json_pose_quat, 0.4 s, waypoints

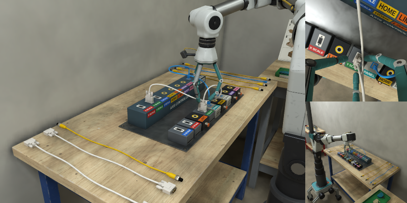R 388 -215 103, 0 0 -100, -7 -100 0, 44, tips 0 -28 199, 25 14 199, -25 14 199. Base. Camera -15 709 532, 52 -75 -41, -82 -57 0
{"arm": {"position": [0.388, -0.215, 0.103], "rotation": [0.001, 0.999, -0.034, 0.001], "gripper": 0.044, "thumb": [0.000, -0.028, 0.199], "index": [0.025, 0.014, 0.199], "middle": [-0.025, 0.014, 0.199]}, "base": [0.000, 0.000, 0.000]}

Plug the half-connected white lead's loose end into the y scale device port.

{"arm": {"position": [0.386, -0.216, 0.104], "gripper": 0.009, "thumb": [0.000, -0.009, 0.199], "index": [0.009, 0.005, 0.199], "middle": [-0.009, 0.005, 0.199]}}
